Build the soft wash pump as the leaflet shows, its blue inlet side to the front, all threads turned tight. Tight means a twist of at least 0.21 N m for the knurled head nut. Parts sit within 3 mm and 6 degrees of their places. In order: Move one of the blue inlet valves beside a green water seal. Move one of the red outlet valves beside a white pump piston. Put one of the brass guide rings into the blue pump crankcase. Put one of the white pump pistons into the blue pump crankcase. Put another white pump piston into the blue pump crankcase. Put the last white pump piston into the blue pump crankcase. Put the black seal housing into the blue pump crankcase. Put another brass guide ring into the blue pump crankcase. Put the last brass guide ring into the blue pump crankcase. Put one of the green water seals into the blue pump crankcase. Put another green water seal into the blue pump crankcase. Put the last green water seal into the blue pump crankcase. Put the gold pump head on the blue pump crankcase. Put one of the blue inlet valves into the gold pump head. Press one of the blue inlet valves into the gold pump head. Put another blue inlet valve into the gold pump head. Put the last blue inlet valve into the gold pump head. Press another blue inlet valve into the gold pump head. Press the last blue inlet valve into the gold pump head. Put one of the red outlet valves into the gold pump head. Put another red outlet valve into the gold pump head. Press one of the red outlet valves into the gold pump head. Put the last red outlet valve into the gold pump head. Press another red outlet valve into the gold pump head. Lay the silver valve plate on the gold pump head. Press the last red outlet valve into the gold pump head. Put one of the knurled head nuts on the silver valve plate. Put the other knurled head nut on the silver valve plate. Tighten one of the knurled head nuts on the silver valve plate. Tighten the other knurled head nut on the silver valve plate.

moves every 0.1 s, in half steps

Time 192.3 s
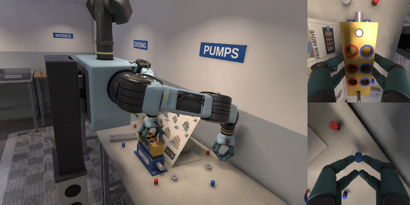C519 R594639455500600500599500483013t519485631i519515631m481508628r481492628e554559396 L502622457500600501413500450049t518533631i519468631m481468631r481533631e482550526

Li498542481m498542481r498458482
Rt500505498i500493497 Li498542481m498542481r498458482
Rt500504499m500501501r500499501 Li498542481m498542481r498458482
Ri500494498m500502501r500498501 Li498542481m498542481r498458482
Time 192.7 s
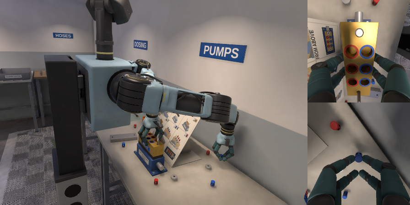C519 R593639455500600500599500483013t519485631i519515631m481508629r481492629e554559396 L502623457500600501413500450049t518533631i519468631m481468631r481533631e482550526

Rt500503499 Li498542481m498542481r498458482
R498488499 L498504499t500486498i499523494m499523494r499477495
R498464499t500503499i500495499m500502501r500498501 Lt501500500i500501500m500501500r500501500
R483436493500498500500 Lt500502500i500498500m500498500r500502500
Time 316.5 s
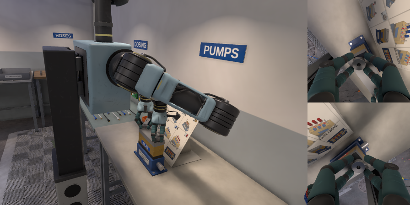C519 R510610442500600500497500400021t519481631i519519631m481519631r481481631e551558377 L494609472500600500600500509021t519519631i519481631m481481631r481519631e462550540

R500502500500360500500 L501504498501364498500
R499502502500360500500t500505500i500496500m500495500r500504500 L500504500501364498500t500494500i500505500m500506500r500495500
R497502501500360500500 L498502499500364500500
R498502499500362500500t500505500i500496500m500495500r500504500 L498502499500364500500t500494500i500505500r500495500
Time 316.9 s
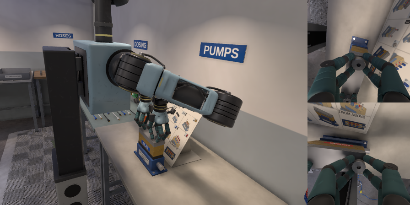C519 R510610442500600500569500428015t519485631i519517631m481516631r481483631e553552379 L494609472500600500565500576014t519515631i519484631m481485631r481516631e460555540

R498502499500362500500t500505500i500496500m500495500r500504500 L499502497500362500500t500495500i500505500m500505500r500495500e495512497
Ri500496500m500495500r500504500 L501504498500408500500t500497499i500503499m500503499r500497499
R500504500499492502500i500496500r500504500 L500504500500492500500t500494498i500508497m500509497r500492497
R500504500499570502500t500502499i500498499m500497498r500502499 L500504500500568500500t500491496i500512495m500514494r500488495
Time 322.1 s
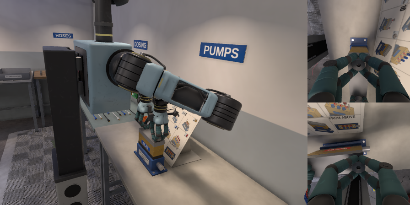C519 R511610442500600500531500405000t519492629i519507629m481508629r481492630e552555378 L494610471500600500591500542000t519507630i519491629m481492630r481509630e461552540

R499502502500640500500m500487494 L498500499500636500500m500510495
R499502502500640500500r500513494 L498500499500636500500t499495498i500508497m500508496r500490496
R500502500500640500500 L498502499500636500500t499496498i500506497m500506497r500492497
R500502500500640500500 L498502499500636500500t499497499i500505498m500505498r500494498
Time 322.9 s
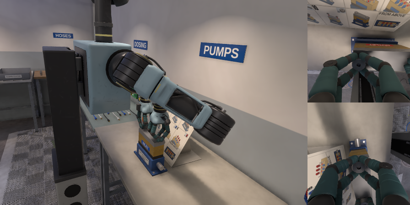C519 R511610442500600500404500470000t519492629i519507629m481508630r481493630e547565375 L494610471500600500544500410001t519508630i519490630m481492630r481509630e465543540

R498502499500640500500t500502500i500497499m500497499r500503499 L500502500499636502500t500501500i500500499m500500499r500499499
R498502499498626499500t500499500i500501500m500501500r500499500 L500502500499622502500t500507500i500495500m500494500r500505500
R498502499498552499500t500497500i500503500m500503500r500497500 L500502500500550500500t500510501i500492501m500490501r500509501
R498502499500466500500t500495500i500505500m500504500r500495500 L498502499500466500500t499510501i500492502m500490502r500509501
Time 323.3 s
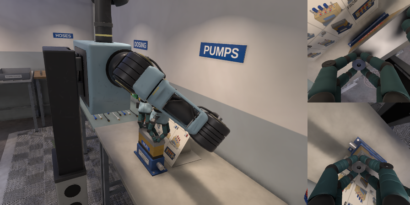C519 R511610442500600500407500536002t519491630i519509630m481510630r481491630e544569374 L494610472500600500480500402010t519513630i519486630m481488630r481513630e467540540

R498502499500402500500t499491500i500508500m500508500r500491500 L498502499500404500500m500492501e493496505
R498502499500372500500t499491501i500510501m500509501r500490501 L499502497500376500500m500497500r500503500
R498502499500364500500t499495501m500509501 L499502497501366498500i500499500m500499500
R500502500500362500500t500498501i500503501m500503501r500497501 L498502499501364498500t500499500
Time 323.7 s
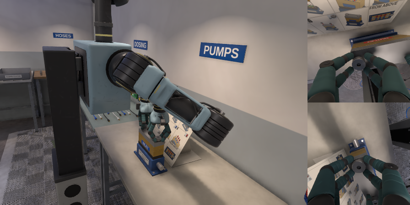C519 R511610442500600500403500475020t518482630i519518630m481519631r481482631e547565375 L494610471500600500539500408021t518519631i519481631m481481631r481519631e465543540

R499502502500362500500 L500502500501364498500t500499500
R499502502500360500500 L498504499500364500500
R497504501500360500500m500499500 L500504500500364500500
R498502499500360500500 L500504500500364500500e492508502
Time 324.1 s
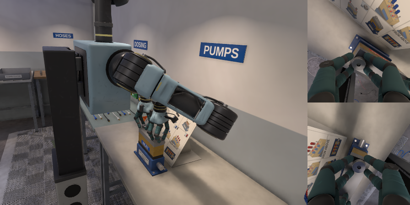C519 R511610442500600500450500414021t519481631i519519631m481519631r481481631e549560377 L494610471500600500592500461020t518518631i519481631m481481631r481519631e463547540

R498502499500362500500 L498502499500364500500
R500502500500362500500 L499502497500364500500
R498502499499362502500 L499502497500364500500
R500502500499360502500t500505500i500495500m500494500r500506500 L499504497500364500500t500495500i500505500m500505500r500495500
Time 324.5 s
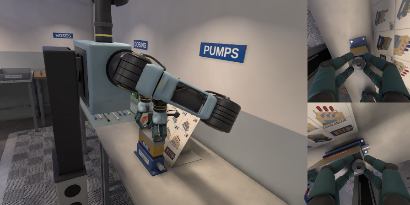C519 R511610442500600500526500403021t519481631i519519631m481519631r481481631e552556378 L494610471500600500593500537020t518518631i519481631m481481631r481519631e461551540

R498502499500360500500e517452511 L498504499500362500500
R498504499500360500500t500505500i500495500r500506500 L500504500500362500500t500495500i500505500m500505500
R500502500502360501500t500505500i500495500m500494500r500505500 L500502500502364501500t500495500i500505500m500505500r500495500e497510496
R500502500499376502500t500501499i500498499m500497499r500503499 L498502499502378501500i500504500m500505500r500495500
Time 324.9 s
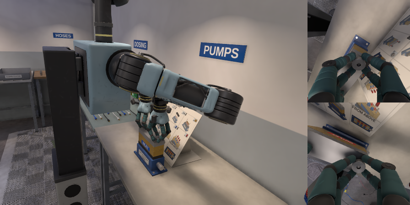C519 R511610442500600500587500452010t519487631i519514631m481513631r481487631e553550380 L494610472500600500540500592009t518513631i519487631m481486631r481514631e459556539

R500502500500450500500t500505498i500492497m500492497r500508497 L498502499500450500500t500497499i500504499m500504499r500496499
R498504499500534500500t500508497i500487495m500487494r500514494 L499504497500532500500t500494497i500509496m500510496r500492496
R498502499500598500500t500510496i500484493m500484493r500517492 L500504500500596500500t500491496i500514494m500515493r500487494
R498502499500628500500i500487494 L501502498500624500500i500512494m500513493r500488494
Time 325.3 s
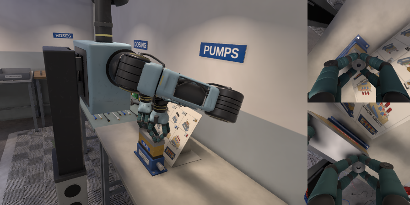C519 R511610442500600500589500455001t519491630i519508629m481508630r481492630e553550380 L494610472500600500537500593001t519508630i519491630m481490630r481510630e459556539

R500502500500638500500t500508497r500513494 L498502499500634500500t500493497i500512494m500513494r500488494
R499502502500640500500 L498500499498636499500t500493497i500513494m500513494r500487494e516452508
R499502502501640498500 L498500499498636499500i500512495r500488495
R499502502501640498500 L500500500500636500500m500511495
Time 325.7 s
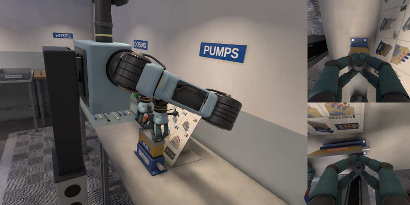C519 R511610442500600500531500405000t519492629i519508629m481507630r481492630e552555378 L494610471500600500591500542000t519506629i519492630m481493629r481508629e461552540

R500502500500640500500 L500500500500636500500r500489496
R500502500500640500500 L500500500500636500500t499495498i500510495m500509496r500491496
R500502500500640500500t499506498i500490496m500489495r500512495 L500500500498636499500i500509496m500508497r500492497
R500502500500640500500t499505498r500511495 L500500500500636500500t499496499i500508497m500507497r500493497
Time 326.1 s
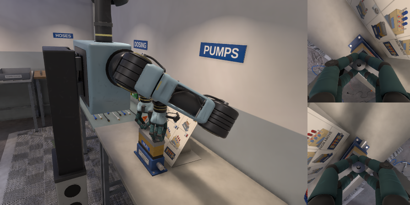C519 R510610442500600500454500411000t519492630i519508629m481507630r481492630e549560376 L494610471500600500594500466000t519507629i519492630m481493630r481508629e463548540

R500502500500640500500i500491496m500490495e493514501 L500500500500636500500t499497499i500507497m500506497r500494498e512454504
R500502500500640500500t499504498i500491496r500510495 L501500498500636500500t499498499i500506498m500505498r500495498
R500502500500640500500i500493496m500492496r500508496 L501500498500636500500t499499500i500505499m500504499r500496499
R498502499500640500500t500502499i500495498m500494498r500506498 L501500498500636500500i500504499m500503499r500497499
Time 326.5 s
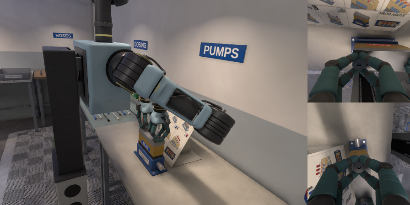C519 R511610442500600500404500470000t519492630i519508630m481508630r481493630e547565375 L494610472500600500544500410000t519507630i519492630m481492630r481508630e465543540

R498502499500640500500t500501499i500498499m500498499r500502499 L501502498500636500500t499502500i500501499m500500499r500500499
R498502499500632500500t500499500i500501500m500501500r500499500 L498502499500628500500t499507501i500495500m500494500r500506501
R500502500500596500500t500497500i500503500m500503500r500497500 L498502499500592500500t499510501i500491500m500491500r500509501
R500502500500554500500t500495500i500505500m500504500r500495500 L499502497499552502500t499510501i500490501m500490501r500509501
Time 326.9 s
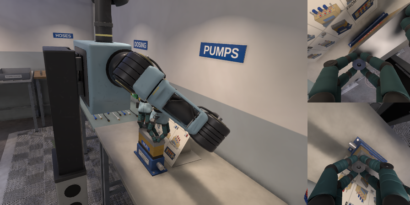C519 R511610442500600500409500542003t519490630i519510630m481510630r481491630e544570374 L494610472500600500474500403009t519513631i519488631m481488630r481513631e467540540

R498502499t500491500i500509500m500508500r500490500 Lt500507500i500492500r500507500
Rt499493501i500510501m500509500r500489500 Lt500503500i500497500m500497500r500503500
Ri500509501r500492500 Lm500499500
Ri500503501m500503501r500497501 Lt500499500
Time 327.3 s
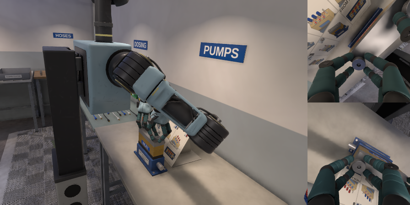C519 R511610442500600500413500550021t519482630i519519631m481518630r481481630e543570374 L494610471500600500465500406022t519519631i519481631m481481631r481519631e467539540

R498502499500476500500i500500501r500500501 L498502499500476500500e497480505
R498502499500434500500i500498500 L498502499501434498500
R500502500500394500500m500499500r500501500 L498504499501396498500
R500502500500372500500 L498504499500376500500
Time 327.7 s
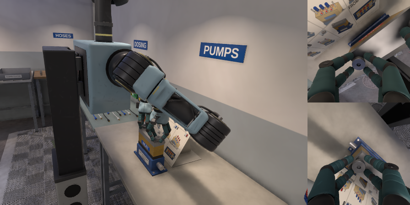C519 R511610442500600500403500523021t518482631i519519631m481519631r481481631e545568374 L494610471500600500493500400021t519518631i519481631m481481631r481519631e466540540

R499502502500364500500 L500504500500368500500
R497502501500362500500 L500502500500364500500
R498504499500362500500 L498502499501364498500
R498502499500362500500 L499502497501364498500e495506502
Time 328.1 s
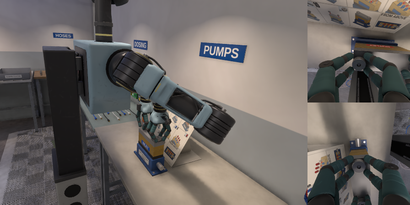C519 R511610442500600500415500448021t518482631i519519631m481519631r481481631e548563376 L494610472500600500564500423021t519518631i519481631m481481631r481519631e464545540

R500502500500362500500 L499502497501364498500
R500502500500360500500 L500504500500364500500
R500502500500360500500 L500504500500364500500
R498502499500360500500 L498504499500364500500
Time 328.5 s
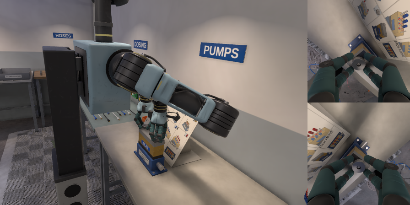C519 R511610442500600500477500403021t518482631i519519631m481519631r481481631e550558377 L494610472500600500599500489021t519518631i519481631m481481631r481519631e463549540

R498502499500360500500e518452512 L498502499500362500500
R498504499500362500500 L498502499500362500500
R500504500500362500500t500504500i500495500m500495500r500505500 L498502499500364500500t500495500i500505500m500505500r500495500
R498502499500362500500 L501504498500364500500e496510498
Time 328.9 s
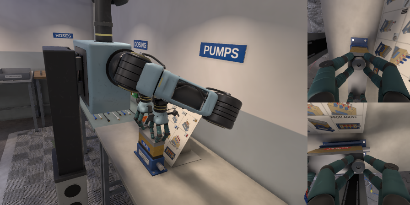C519 R511610442500600500553500415020t518482631i519518631m481518631r481482631e552553379 L494610472500600500578500562019t519517631i519482631m481482631r481518631e460553540

R500502500500360500500t500504500m500495500r500505500 L499504497500364500500t500495500i500505500m500505500
R499502502500360500500t500504500i500495500m500495500r500505500 L499504497500364500500t500495500i500505500m500505500r500495500
R498502499499408502500t500504500i500495500m500496500r500505500 L498502499500410500500t500498500i500502500m500502500r500498500
R498502499499492502500t500501500i500497499m500497499r500503499 L500502500500492500500t500496498i500505498m500505498r500494498
